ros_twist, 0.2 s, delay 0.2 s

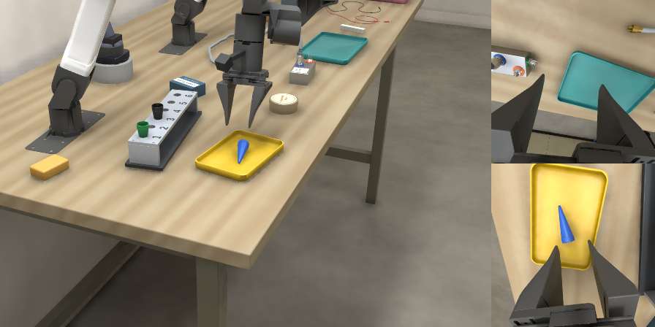R 413 -268 65, 1 -24 -97, -99 -12 2, 40. L 398 293 108, 3 -1 -100, -2 100 -1, 75. Camera 770 -1334 582, -27 84 -48, 95 31 2

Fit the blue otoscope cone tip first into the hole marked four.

right_twist: {linear: {x: 0.013, y: 0.002, z: 0.003}, angular: {x: 0.01, y: -0.04, z: 0.09}}
right_gripper: {position: 0.040}
left_twist: {linear: {x: 0.000, y: 0.000, z: 0.000}, angular: {x: 0.00, y: 0.00, z: 0.00}}
left_gripper: {position: 0.075}
